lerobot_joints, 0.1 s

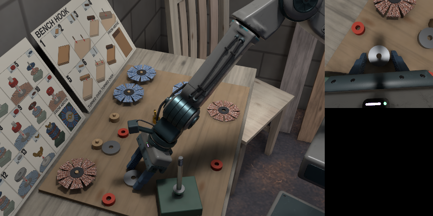R joints -34 48 19 94 -53 12 -139, 513 498 29, 34 42 -85, 79 -62 1, 59. Torso joints 528. Base. Camera 118 955 767, 43 -63 -65, -82 -57 1
{"j1.pos": -33.8, "j2.pos": 48.1, "j3.pos": 18.9, "j4.pos": 93.7, "j5.pos": -53.4, "j6.pos": 11.8, "j7.pos": -139.5, "grip.pos": 54, "t1.pos": 528.4, "forward.pos": 0.0, "left.pos": 0.0, "turn_left.pos": 0.0}

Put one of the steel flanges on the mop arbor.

{"j1.pos": -33.8, "j2.pos": 48.2, "j3.pos": 19.1, "j4.pos": 93.4, "j5.pos": -53.4, "j6.pos": 12.1, "j7.pos": -139.6, "grip.pos": 54, "t1.pos": 528.4, "forward.pos": 0.0, "left.pos": 0.0, "turn_left.pos": 0.0}
